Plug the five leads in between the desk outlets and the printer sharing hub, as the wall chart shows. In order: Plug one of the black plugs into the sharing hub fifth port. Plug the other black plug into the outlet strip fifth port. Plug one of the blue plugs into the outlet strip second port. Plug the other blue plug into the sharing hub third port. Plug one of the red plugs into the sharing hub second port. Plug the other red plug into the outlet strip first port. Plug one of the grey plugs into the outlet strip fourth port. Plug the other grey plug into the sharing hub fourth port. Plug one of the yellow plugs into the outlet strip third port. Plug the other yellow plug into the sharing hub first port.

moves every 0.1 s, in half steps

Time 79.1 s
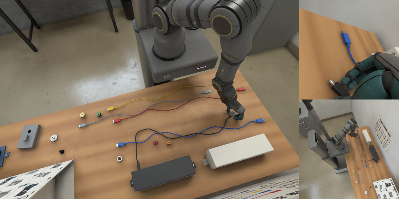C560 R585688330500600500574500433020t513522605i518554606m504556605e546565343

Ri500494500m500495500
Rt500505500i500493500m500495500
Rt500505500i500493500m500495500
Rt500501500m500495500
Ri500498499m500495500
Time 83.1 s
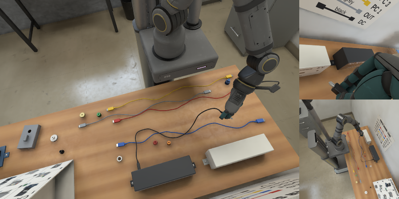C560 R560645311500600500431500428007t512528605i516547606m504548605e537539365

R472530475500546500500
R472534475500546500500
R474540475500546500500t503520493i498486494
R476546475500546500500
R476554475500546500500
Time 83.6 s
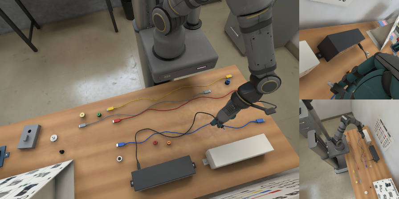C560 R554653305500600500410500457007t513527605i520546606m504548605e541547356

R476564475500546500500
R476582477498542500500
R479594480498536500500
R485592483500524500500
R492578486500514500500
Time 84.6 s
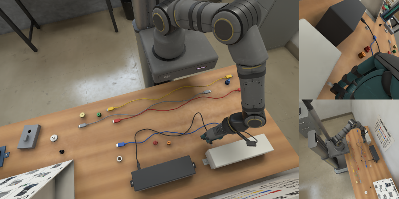C560 R550679298499600500401499488007t513527605i520545606m504548605e548570342

Rt504521492m500495498
hold
hold
hold
R499498492500498500500
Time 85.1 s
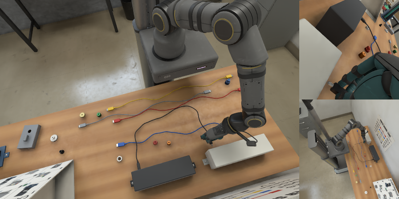C560 R550679298499600500401499488007t513528605i520546606m504548605e548570342

R499498486500496500500
R499498482t505520492i496485494
R499500484
R500500488
R502498490
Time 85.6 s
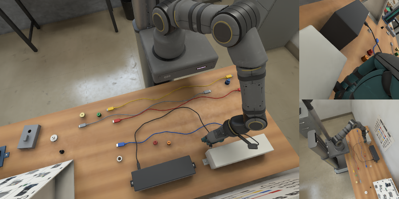C560 R550679295499600500401499486006t515529604i516548607m504547605e548571341

Rt502518493i501482492m500497499
R503496496
R502498498t500518493i502481492
R504498499
R502500498t499518493i502482493
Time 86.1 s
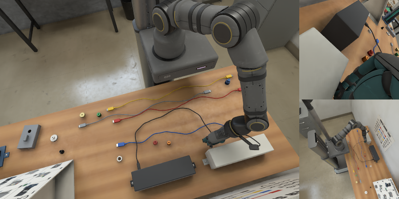C560 R551679295499600500401499486006t516529604i516548607m503546605e548571341

R501502494
hold
R501502492i492485494m500494497
R503500494
hold
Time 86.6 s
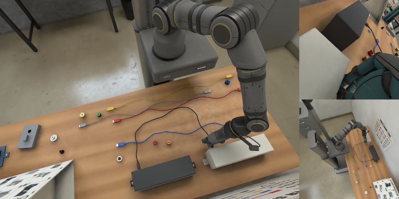C560 R551679294499600500401499486007t511529604i518547607m503549606e548572340

hold
Rt506518494i499483493
hold
Rt507527488i498477489m501491496
Rt508535481i496472485m501488494
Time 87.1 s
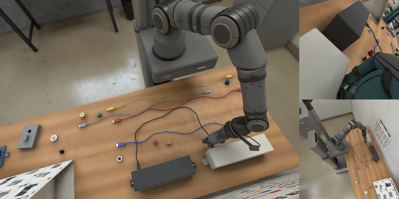C560 R551679294499600500401499486006t511529604i519546607m503549605e548572340

Rt508536480i496472484
R501500496t509536480i496472484m501488494
R503500494
R503500492
R506500489
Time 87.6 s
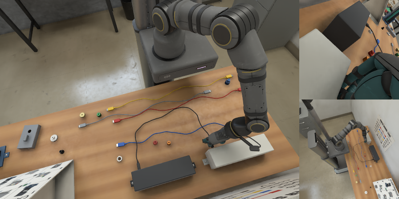C560 R551679293499600500401499486006t510529604i518546607m502548605e548572340

R506500487
R507500485
R505500485
R505500483
R505500483498498498500
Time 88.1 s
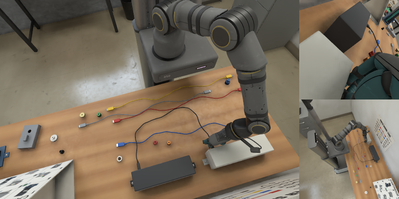C560 R551679292499600501401499487006t509529604i518546607m502549605e548574339

R505500485
R502500488t512535480i497471483m502487493
R502500490
hold
hold
R503498492500496500500t512530485i498475487m504490495
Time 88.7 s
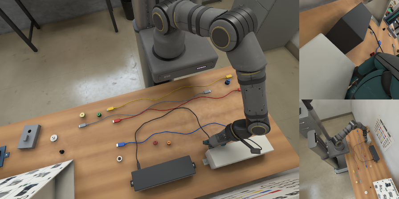C560 R551679291499600500401499486006t509529604i518546606m500548605e548574339

R503498496500492500500t512526489i498479490m504491496
R502498502500490498500t512522491i498481491m503492496
R501498508498490498500t510520493i499482493m501493497
Rt509518494i498483493m500494497
R501498504500496500500t508516494i499484493
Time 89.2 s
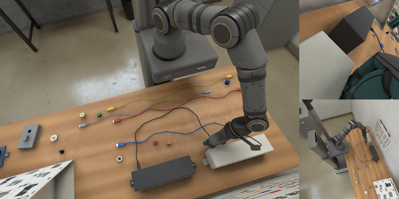C560 R552679292500600500402500480007t514528605i515547607m503547605e548571340

Rt506516495i502486495m500496498
Rt505515495
Rt503515495i497485494m501497499
Rt502511497i497488496m500498499
R501500496t501504499i499496499m500499500
R501500492t500499500i501500500m499500500
Rt501499500i501501500m500501500
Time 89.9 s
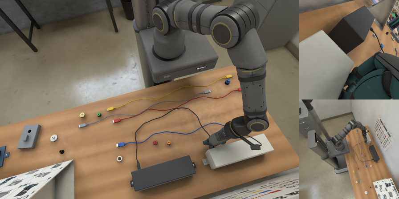C560 R552679293500600500402500479009t514527605i519548607m503548605e548572340

R501498494t501501500i501500500m500500499
R500486498t501500500
R500470502t501499500i500502500m500502500
R498444512t500493499i500512499m500508500
R493424525t499499499i499507497m500502500e490432533
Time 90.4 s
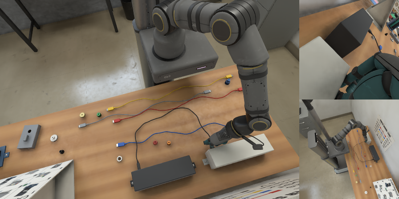C560 R552675293500600500402500479014t515524605i520550608m503551605e547568341

R490420531t498496499i498508498m500505500
R490430531t498493500i498508499m500509500
R492456521t498494500i499506500m500508500
Rt499497500
hold
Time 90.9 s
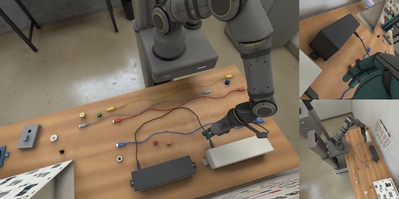C560 R550662298500600500402500479031t513517604i518561605m503561605e544556347

R500498500
hold
R502498500500498500500
R513502505500490500500
R529504509500480500500
R548506517500470500500
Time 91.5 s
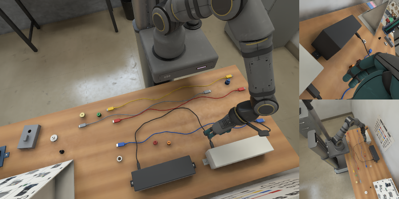C560 R553662299500600500403500474031t513517604i518561605m503561605e545556348

R559508521500462500500
R567508525500458500500
R567510525500456500500
R569510525500456500500
R569510525500456500500
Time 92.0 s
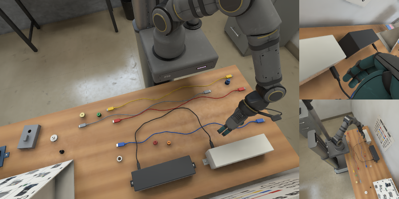C560 R567664304499600500416499446031t513517604i518561605m503561605e550557352

R571508523500458498500
R571508523500458498500
R571508523500456498500e524506523
R569508525500456500500
R571508525500456500500
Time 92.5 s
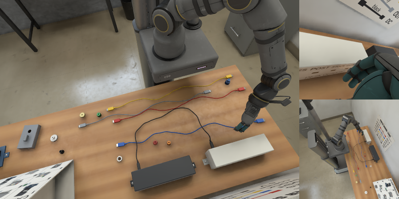C560 R582666309499600500438500422031t513517604i518561605m503561605e555558357

R571508525500456500500
R573508526500456498500
R571506525500456498500
R567502525500456498500
R561498521500456500500
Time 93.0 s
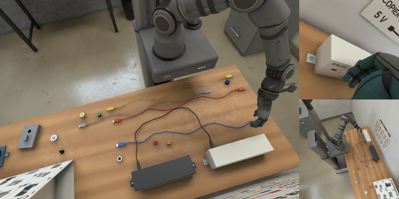C560 R598668315499600500467500405031t513517604i518561605m503561605e559560360

R555496520500456500500
R550496517500456500500
R548504517500456498500
R544516516500458498500
R538544513500464498500e525530509
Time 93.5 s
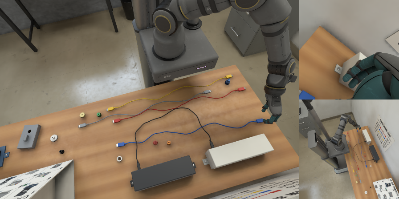C560 R610669319499600500500500400031t513517604i518561605m503561605e560561362

R531566510500470500500
R517568505500482500500
R508554503500490498500
R500532500
hold
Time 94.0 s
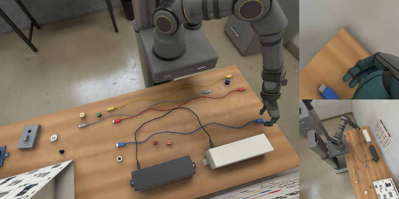C560 R614681321499600500514500401031t513517604i518561605m503561605e566569362

hold
hold
R496510499
R496520501
R496528501
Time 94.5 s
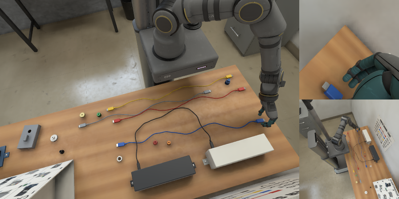C560 R614684321500600500514500401031t513517604i518561605m503561605e566571362

R498528500
R498524500
R498518498
R498510500
hold
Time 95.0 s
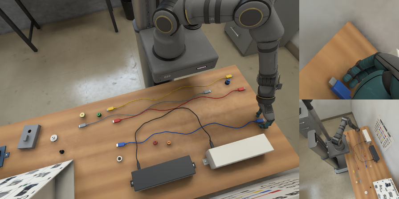C560 R614688321500600500514500401031t513517604i518561605m503561605e568575362

hold
Rt500503500i500498500m501498500
Rt500505500i500496500m501495500
Rt500505500i500496500
Rt500504500i500496500m500496500
Rt500504500i500496500m500496500
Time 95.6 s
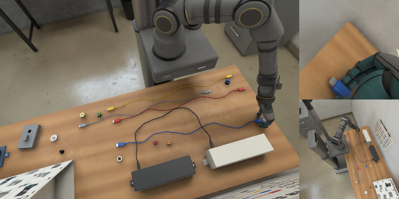C560 R614688321500600500514500401021t513523604i518556605m504556605e568575362

Rt500504500i500496500m500496500
Rt500504500i500496500m500495500
Rt500504500i500496500m500495500
Rt499499500i500495500m500501500
Rt500504499i499498499m500499499
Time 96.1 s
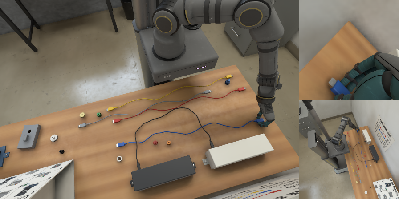C560 R614688321500600500514500401015t513524605i518552606m504552605e568575362

Rt501512496i499495498m500497498
Rt502519494i499492497m500494498
R498500498t502518494i500490497
Ri500489496m500494498
Rt501516494
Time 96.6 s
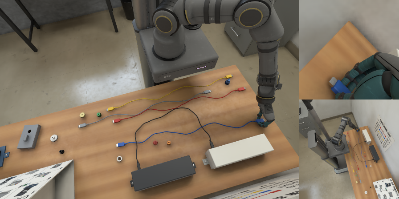C560 R614688321500600500514500401012t513527604i518552605m504552605e568575362

hold
hold
R498472500500502500500
R496446499500508500500
R489424496500518500500
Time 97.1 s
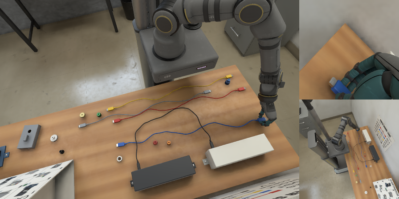C560 R614683321500600500511500401012t513527604i518552605m504552605e567572362

R481424494500530500500
R477440492500538500500
R476460489500544502500
R476476489502544502500
R474482489502544500500
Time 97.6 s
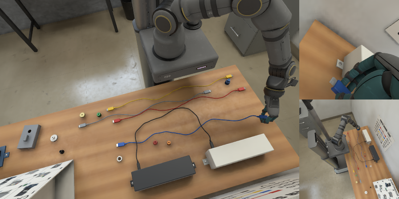C560 R609672319500600500482500402012t513527604i518552605m504552605e563565361

R470480488500544500500
R466472486500544500500
R462464485500544500500
R456458484500544500500
R453460481500544500500e486480497
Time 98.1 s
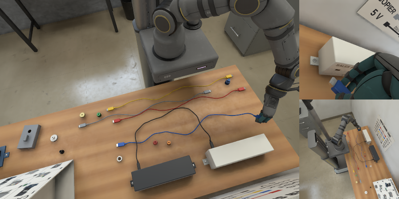C560 R601665316500600500450500413012t513527604i518552605m504552605e560563359

R449466478500544502500
R451478479500544502500
R453488481500544500500
R458494484500544500500
R462498485500544500500
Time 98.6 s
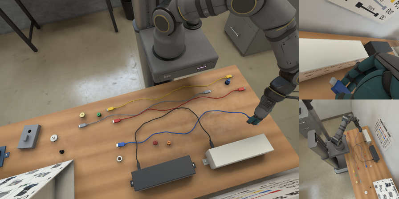C560 R591662312500600500424500434012t513527604i518552605m504552605e558561357

R468500486500544500500
R470502486500544500500
R472508489502544500500
R472520489502544500500
R476544489500540500500
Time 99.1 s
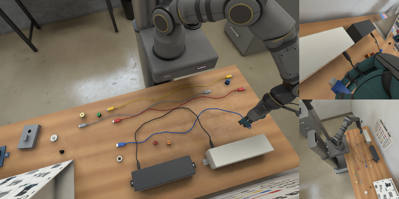C560 R585664309500600500407500463012t513527604i518552605m504552605e557565353

R479566490500534500500
R485574491500522500500
R492568490500512500500
R498550487
R501534486
